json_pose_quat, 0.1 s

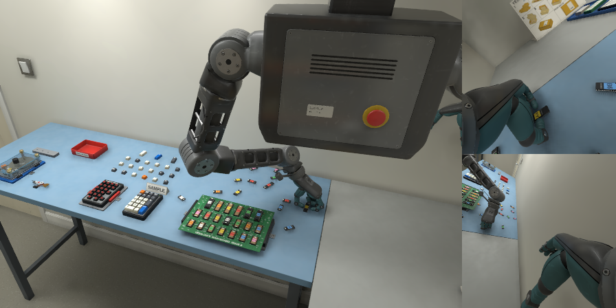R 353 -382 308, 1 -1 -100, 64 77 0, 96, tips 15 -12 123, 21 106 124, 4 106 125, -13 107 122. L 262 10 -5, 0 0 -100, 20 98 0, 12, tips 17 -28 106, 17 -66 107, 6 -43 74, -10 -40 66. Base. Camera -721 81 803, 83 19 -52, 23 -97 1
{"right": {"position": [0.353, -0.382, 0.308], "rotation": [0.006, 0.342, 0.940, -0.001], "gripper": 0.096, "thumb": [0.015, -0.012, 0.123], "index": [0.021, 0.106, 0.124], "middle": [0.004, 0.106, 0.125], "ring": [-0.013, 0.107, 0.122]}, "left": {"position": [0.262, 0.010, -0.005], "rotation": [0.002, -0.100, -0.995, 0.000], "gripper": 0.012, "thumb": [0.017, -0.028, 0.106], "index": [0.017, -0.066, 0.107], "middle": [0.006, -0.043, 0.074], "ring": [-0.010, -0.040, 0.066]}, "base": [0.000, 0.000, 0.000]}

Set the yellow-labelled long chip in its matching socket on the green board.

{"right": {"position": [0.352, -0.382, 0.308]}, "left": {"position": [0.262, 0.011, -0.006], "rotation": [0.002, -0.100, -0.995, -0.002], "gripper": 0.006, "thumb": [0.017, -0.033, 0.106], "index": [0.017, -0.062, 0.108]}}
